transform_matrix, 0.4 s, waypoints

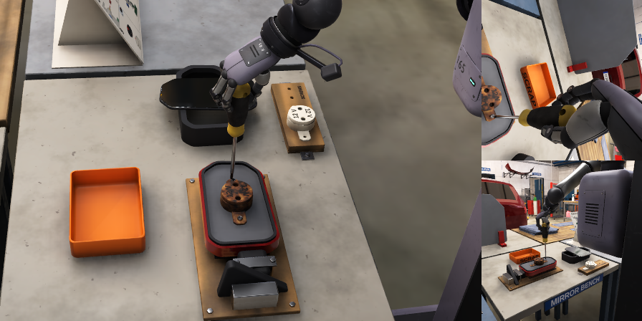R 458 -68 234, 7 -29 -96, 96 27 -1, 26, tips 13 17 104, 20 55 105, 6 56 104, -8 36 46. Base. Camera 665 871 969, -17 -73 -67, -98 18 6
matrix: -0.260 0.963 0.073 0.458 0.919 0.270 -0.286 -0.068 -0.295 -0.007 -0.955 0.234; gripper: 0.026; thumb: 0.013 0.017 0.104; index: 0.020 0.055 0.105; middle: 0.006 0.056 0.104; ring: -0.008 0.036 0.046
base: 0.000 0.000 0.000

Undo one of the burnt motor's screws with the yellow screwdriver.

matrix: -0.645 0.737 0.200 0.455 0.705 0.675 -0.218 -0.068 -0.295 0.000 -0.955 0.253; gripper: 0.011; thumb: 0.017 0.045 0.095; index: 0.018 0.042 0.101; middle: 0.005 0.045 0.101
base: -0.001 0.000 0.000
